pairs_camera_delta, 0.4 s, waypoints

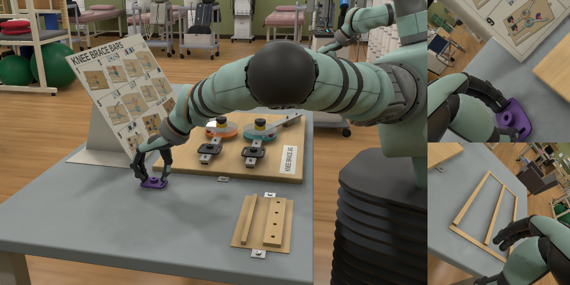R 377 -240 1434, 1 93 37, -89 -16 42, 50, tips 13 8 104, 20 70 105, 5 70 105. L -132 75 918, -2 92 38, 98 10 -19, 30, tips 13 -18 104, 20 -61 105, 6 -61 105. Base. Camera 432, -1 -93 -37

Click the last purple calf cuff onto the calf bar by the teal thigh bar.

R: position x=+0 y=+0 z=+0 rotation rx=+0.0 ry=+0.0 rz=+0.1 grip=+1 thumb thumb_x=+0 thumb_y=+0 thumb_z=+0 index index_x=+0 index_y=+0 index_z=+0 middle middle_x=+0 middle_y=+0 middle_z=+0 | L: position x=+0 y=+2 z=+0 rotation rx=+0.0 ry=+0.0 rz=+0.0 grip=-6 thumb thumb_x=+0 thumb_y=-4 thumb_z=+0 index index_x=+0 index_y=+5 index_z=+0 middle middle_x=+0 middle_y=+4 middle_z=+0 | base forward=+0 left=+0 turn_left=+0.0
